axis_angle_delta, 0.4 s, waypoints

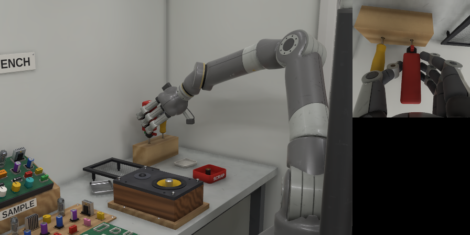R 806 -248 955, 75 14 -65, -18 98 1, 35, tips 0 -30 174, 30 29 177, 0 29 178, -30 28 177. Base. Camera -342 869 1341, 66 -72 -23, -74 -68 1

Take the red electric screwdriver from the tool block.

position: -0.3 0.3 7.0; rotation: -0.59 -0.42 -0.69 1.0; gripper: 2.0; thumb: 0.0 3.6 -1.7; index: 0.0 -2.2 -0.7; middle: 0.0 -2.3 -0.7; ring: 0.0 -2.0 -0.7
base: 0.0 0.0 0.0
